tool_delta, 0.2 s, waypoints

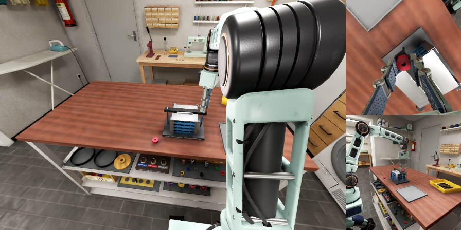R 155 364 499, 0 100 0, -51 0 -86, 29. Base. Head 6 40. Camera 521, 0 64 77, 100 0 0

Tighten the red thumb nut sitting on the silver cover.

R498499500500500560491 B500500500 E499500
